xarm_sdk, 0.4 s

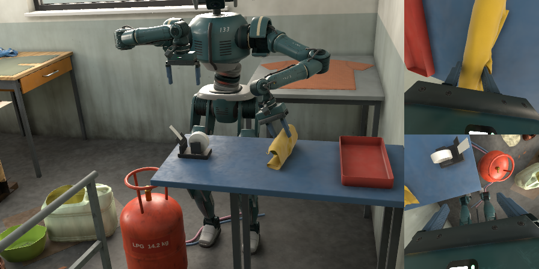R 415 -31 267, 0 0 -100, 0 -100 0, 110. L 460 375 76, 6 42 -91, -10 -90 -42, 44. Base. Camera 1978 624 769, -86 -33 -40, -33 94 -7
right.set_servo_cartesian([415.4, -31.3, 267.4, 180.0, 0.0, 0.0])
right.set_gripper_position(850)
left.set_servo_cartesian([460.4, 375.4, 75.9, -155.1, -0.5, -6.8])
left.set_gripper_position(341)
base.move(0.0, 0.0, 0.0)

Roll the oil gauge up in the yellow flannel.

right.set_servo_cartesian([415.4, -31.2, 267.3, 180.0, 0.0, 0.0])
left.set_servo_cartesian([452.6, 308.5, 124.6, -155.0, -0.4, -6.8])
left.set_gripper_position(251)
base.move(0.1, 0.0, 0.0)
